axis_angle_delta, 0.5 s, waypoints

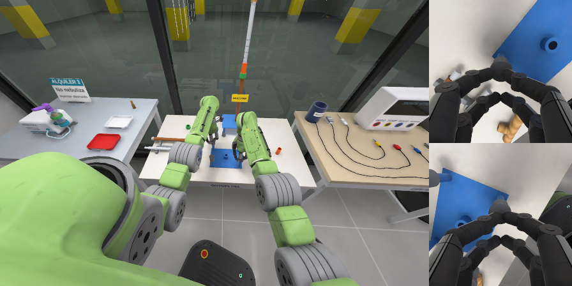R 585 106 817, 1 0 -100, -70 -71 -1, 0, tips 18 -5 146, 18 10 146, -18 7 147, -18 -7 147. L 631 305 817, 1 0 -100, -50 -87 0, 7, tips 18 7 146, 18 -16 147, -18 -6 147, -18 8 147. Base. Camera 102 34 1460, 60 28 -75, 42 -91 0

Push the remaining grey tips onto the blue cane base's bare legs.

right position: -0.2 -0.1 -2.1; rotation: 0.06 0.98 -0.17 0.8; thumb: 0.0 0.1 0.0; index: 0.0 -0.4 0.0; middle: 0.0 -0.5 -0.1; ring: 0.0 0.5 -0.1
left position: -0.3 0.0 -2.1; rotation: 0.25 0.97 -0.03 0.9; gripper: 0.0; thumb: 0.0 -0.6 -0.3; index: 0.0 1.4 -0.6; middle: 0.0 1.4 -0.7; ring: 0.0 -1.5 -0.7
base: 0.0 0.0 0.0
